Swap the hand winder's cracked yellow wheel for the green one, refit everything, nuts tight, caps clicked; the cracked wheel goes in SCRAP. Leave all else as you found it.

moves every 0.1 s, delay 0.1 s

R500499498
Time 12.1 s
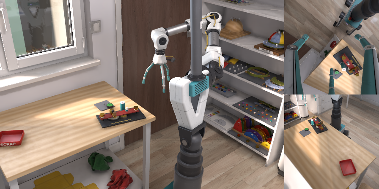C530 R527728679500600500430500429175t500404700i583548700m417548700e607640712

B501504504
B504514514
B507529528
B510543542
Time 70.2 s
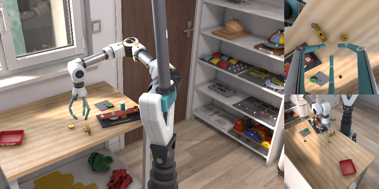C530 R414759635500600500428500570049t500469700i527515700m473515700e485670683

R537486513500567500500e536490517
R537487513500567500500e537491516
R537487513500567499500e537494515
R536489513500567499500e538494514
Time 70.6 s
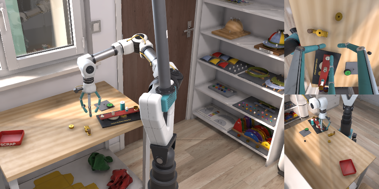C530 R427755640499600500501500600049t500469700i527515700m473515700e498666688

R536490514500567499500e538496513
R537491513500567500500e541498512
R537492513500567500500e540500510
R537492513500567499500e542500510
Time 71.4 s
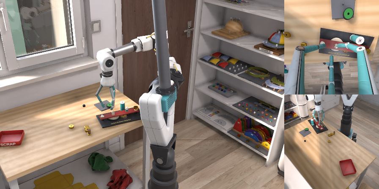C530 R452750650500600500600500493049t500469700i527515700m473515700e526664696

R537494513500567500500e546512503
R537495513500567499500
R536496513500567499500
R536497513500567499500
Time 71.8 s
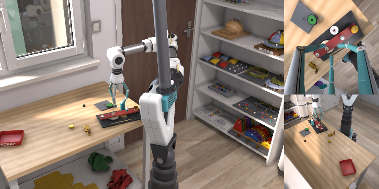C530 R465748655499600500564500423049t500469700i527515700m473515700e542668697

R536501513500567500500
R537506513500567500500
R537510513500567499500
R537513513500566499500
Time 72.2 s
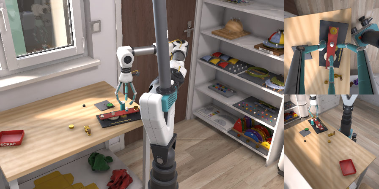C530 R478749660499600500488500401049t500469700i527515700m473515700e558676696

R534519512500563499500
R531524511500557500500e542530483
R521520507500539500500e529522487
Re515515492
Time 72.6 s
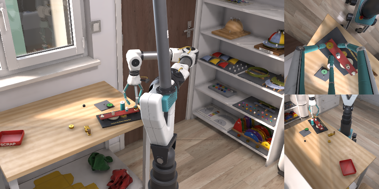C530 R490756665500600500424500435049t500469700i527515700m473515700e573686691

hold
R500499498
hold
hold
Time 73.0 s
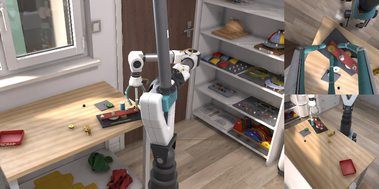C530 R491758665500600500418500442049t500469700i527515700m473515700e576690690

R500503499t500503500i498499500m503498500
R500508499t500505500i496497500m505497500
R500511499t500505500m505497500
R500510499t500505500i496497500m505497500
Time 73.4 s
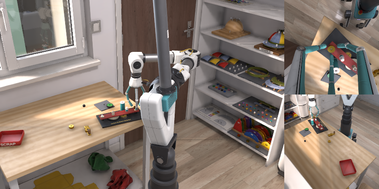C530 R491760665500600500418500442042t500473700i524514699m477513700e576690690

R500506499t500505500i496498500m505497500
Rt500505500i496498500m505497500
Rt500505500i496498500m505497500
Rt500505500i496498500m501499499
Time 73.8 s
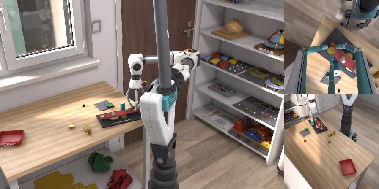C530 R491762666500600500418500442030t500479700i519511699m482510700e576690690

Rt500505500i496498500m501500499
R500499499500499500500t500500499i496498500
R500499499500490500500t500502500i499500500
R500499499500477500500t500507498i494496498m507495498
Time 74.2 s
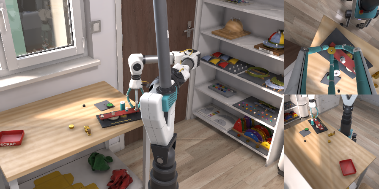C530 R491762666500600500419500441027t500481700i516510700m482511700e577690690

R500498499500459500500t500511497i489493496m512493496
R500498498500444500500t500509497i491493497m511494497
R500498498501435500500t500510497i491491496m512494496
R500498498501431500500
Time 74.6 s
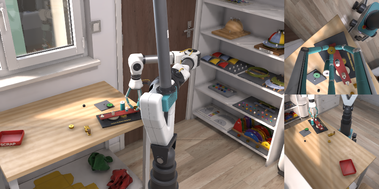C530 R491762666500600500458500409024t500482699i515510699m483509699e577690690

R500498498501431500500m511495496
R500498499500430500500
R500498498500430500500
R500498498500430500500
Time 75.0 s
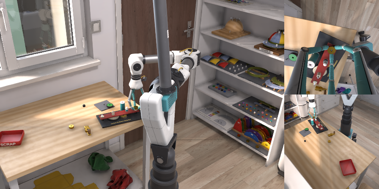C530 R491762666500600500539500408024t500482700i515510699m484510699e576689690

R500498498500431500500e503505497
R500498498500431500500i489491496m511494497
R501498498500431500500t500512496i488490495m512493496
R501498498500430500500t500510497i489491496m510493497
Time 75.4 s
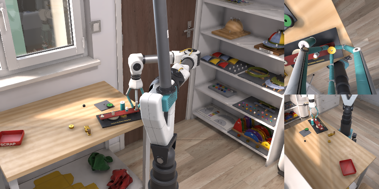C530 R491762666500600500594500467024t500482699i516509699m484510699e576689690

R501498498500430500500i490491496m509494497
R500498498500430500500i489491496m510494497
R500498498500430500500t500512497i487490495m512493496
R500498498500430500500t500513496i486489494m513491495
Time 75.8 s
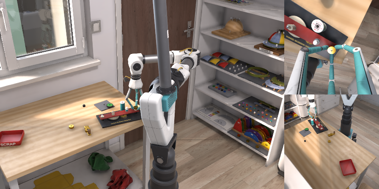C530 R491762666500600499587500549024t500482699i516509699m484510699e576688690

R501498498500430500500i485488494m514490495e504504497
R501498499500431500500
R501498499500431500500t500511496i487489494m512491495
R500498498500430500500t500513496i485488494m514491495
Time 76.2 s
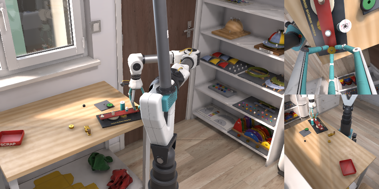C530 R491762666500600500522500597023t500482699i516509699m484510699e576688690

R500498498500430500500t500509497i490491496m509494497
R501498498500430500500
R501498498500431500500t500510497i490490495m510493496e504504497
R501498499500431500500t500509498i491490496
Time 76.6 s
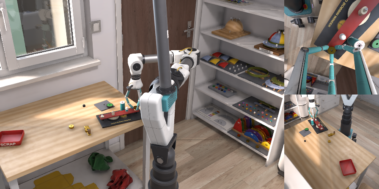C530 R491762666500600500442500581024t500482699i516510699m483510700e576688690

R500498499500430500500t500510497i490490495
R500498499500434500500t500511497i488489495m512492496
R500498498500453500500t500509497i490490496m509493497
hold
